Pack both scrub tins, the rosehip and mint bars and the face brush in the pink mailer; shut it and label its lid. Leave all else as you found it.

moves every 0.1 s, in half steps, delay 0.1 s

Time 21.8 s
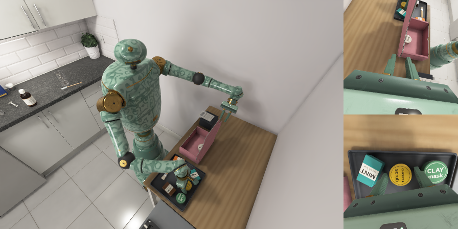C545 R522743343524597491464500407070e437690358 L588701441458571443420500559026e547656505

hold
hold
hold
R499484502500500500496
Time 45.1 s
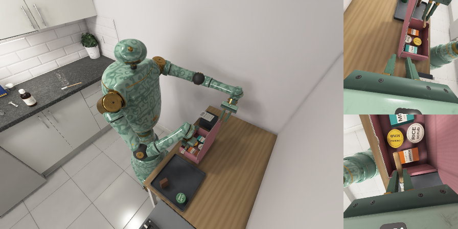C545 R529721405509599514581501442013e459690375 L588701441458571443419500559026e547656505

R573502586501502498500e564482576
R558522571
R540544547
R520560523
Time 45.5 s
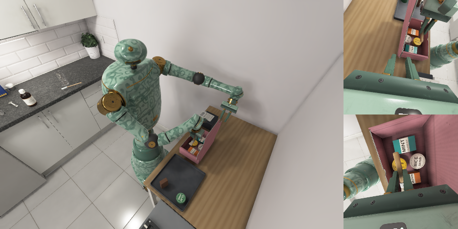C545 R541726420509599514581501441013e469687389 L589701441458571443419500559026e547656505

R506568507
R498558499
R497542497
R499522497
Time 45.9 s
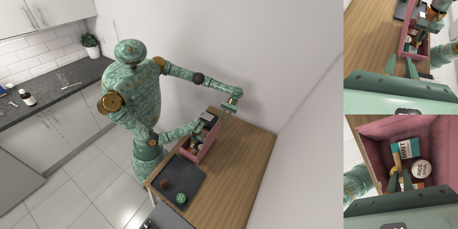C545 R542737421510599514581500441013e468689391 L588701441458571443420500559026e547656505

R498508499
hold
hold
R498500499500500500540
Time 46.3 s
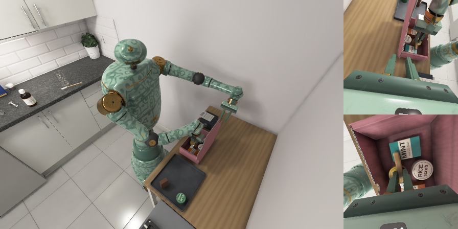C545 R542738421510598514581500441013e468690391 L588701441458571443420500559026e547656505

R498500499500500500540
R500500500500500500533
hold
R499498502
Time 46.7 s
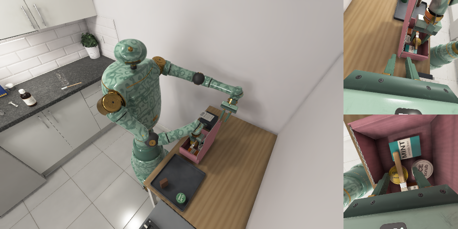C545 R542738421510598514581500441064e468690391 L588701441458571443420500559026e547656505

hold
R498496499
R498474499
R498446499
R497422497498500499500
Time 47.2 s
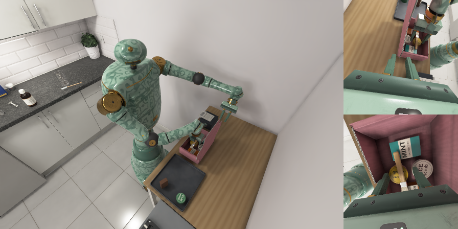C545 R542735421510598514581500441064e468689391 L589701441458571443420500559026e547656505

R492412490493496501500
R468426465479484502500
R443450436463472503500
R429466419453466502500e483476417
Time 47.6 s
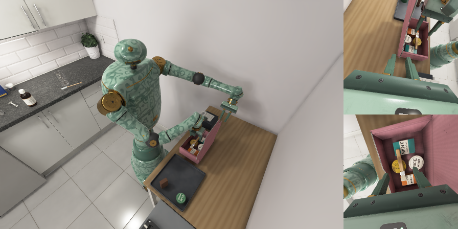C545 R538719416510599505585494447064e469686384 L589701441458570443420500559026e547656505

R428472416451464502500e486446392
R427480414450464503500e486426388
R424488412449466505500e482418397
R424496412452466504500e477422410
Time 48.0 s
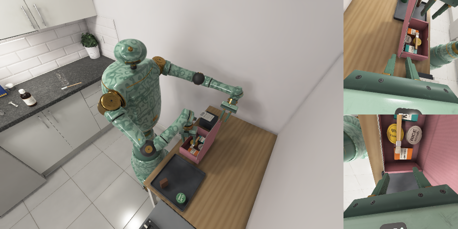C545 R523714399513595472595480475064e465673362 L588701441458571443420500559026e547656505

R423504409452466504500e470432422
R423510409451466506500e463446437
R423514409449464505500e454462446
R423516409450464503500
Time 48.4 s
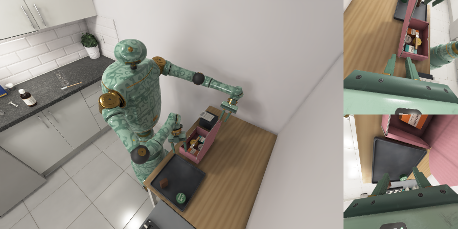C545 R507715380521581445598479507064e457662348 L589701441458571443420500559026e547656505

R424516412450466503500
R425514415450466503500
R426514417452466504500
R433528430457470502500
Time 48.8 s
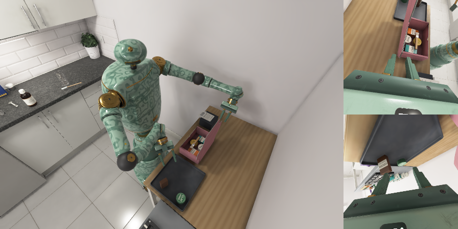C545 R492718362537558427592489538064e440662339 L588701441458571443420500559026e547656505

R446542444464474501500e442510487
R468550465478484501500e457524498
R485548484490492502500e477530507
R497530497497498501500e492520507
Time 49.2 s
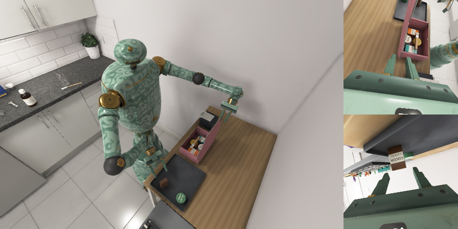C545 R482727352548543423585500553064e431666338 L588701441458571443420500559026e547656505

R500510500
R500500500
hold
hold
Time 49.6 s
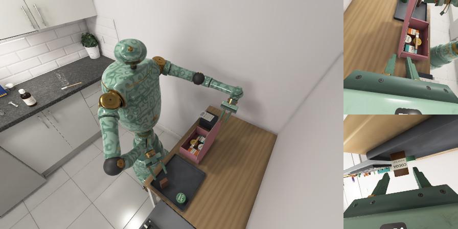C545 R482729352548542423585500553064e431667339 L588701441458571443420500559026e547656505

R506504492
R513512482e503496499
R515516476e498500499
R514516475
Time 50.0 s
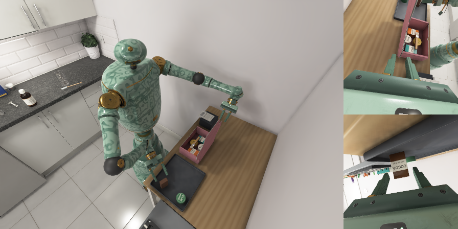C545 R484732349548542423585500553064e431666339 L588701441458571443420500559026e547656505

R513514477
R513512482
R508508488
hold
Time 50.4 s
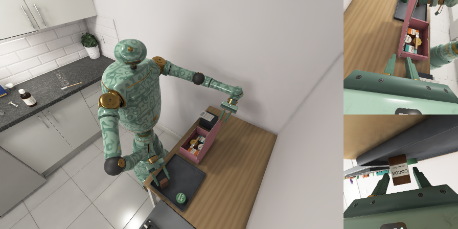C545 R487734345548542423585500553064e433665338 L589701441458571443419500559026e547656505

hold
hold
R500498500500500500478
hold
hold
